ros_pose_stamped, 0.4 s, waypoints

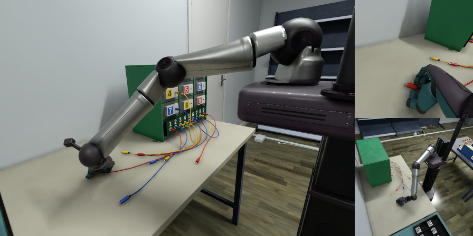R 648 340 -4, 47 21 -86, 46 -89 4, 11, tips 18 29 105, 17 66 108, 6 44 74, -10 40 66, -21 39 60. Base. Camera -9 576 418, 61 -73 -31, -77 -63 -3
pose: {position: {x: 0.6482, y: 0.3402, z: -0.0036}, orientation: {x: -0.935, y: -0.233, z: -0.264, w: 0.047}}
gripper: {position: 0.0110}
thumb: {thumb_x: 0.0182, thumb_y: 0.0287, thumb_z: 0.1054}
index: {index_x: 0.0175, index_y: 0.0660, index_z: 0.1077}
middle: {middle_x: 0.0060, middle_y: 0.0435, middle_z: 0.0739}
ring: {ring_x: -0.0100, ring_y: 0.0403, ring_z: 0.0659}
little: {little_x: -0.0214, little_y: 0.0393, little_z: 0.0598}
base: {forward: 0.0000, left: 0.0000, turn_left: 0.000}

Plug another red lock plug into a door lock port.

pose: {position: {x: 0.6481, y: 0.3395, z: -0.0079}, orientation: {x: -0.935, y: -0.233, z: -0.263, w: 0.045}}
gripper: {position: 0.0056}
thumb: {thumb_x: 0.0172, thumb_y: 0.0318, thumb_z: 0.1063}
index: {index_x: 0.0175, index_y: 0.0610, index_z: 0.1077}
middle: {middle_x: 0.0060, middle_y: 0.0437, middle_z: 0.0741}
ring: {ring_x: -0.0100, ring_y: 0.0402, ring_z: 0.0657}
little: {little_x: -0.0212, little_y: 0.0394, little_z: 0.0598}
base: {forward: 0.0002, left: 0.0000, turn_left: 0.000}
